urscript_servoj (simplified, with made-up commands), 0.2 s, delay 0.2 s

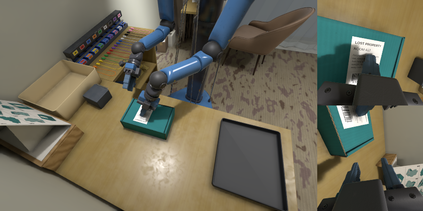R joints -1 -14 113 18 -41 -111, 536 -163 967, 84 22 -50, 49 12 87, 49. L joints -22 20 79 8 -72 38, 603 -25 911, 36 -29 -89, 22 -90 38, 0. Torso joints 764. Base. Camera 873 311 1543, -45 -37 -81, -55 83 -8
right: servoj([-0.0140, -0.2393, 1.9646, 0.3190, -0.7168, -1.9297])
right: rq_move(122)
left: servoj([-0.3799, 0.3440, 1.3754, 0.1392, -1.2611, 0.6634])
left: rq_move(255)
set_torso([0.764])
set_base([0.000, 0.000, 0.0000])

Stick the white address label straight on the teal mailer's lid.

right: servoj([0.0377, -0.2178, 1.9842, 0.3317, -0.7987, -1.9590])
right: rq_move(119)
left: servoj([-0.3834, 0.3369, 1.3950, 0.1372, -1.2771, 0.6690])
set_base([0.000, 0.000, -0.0005])
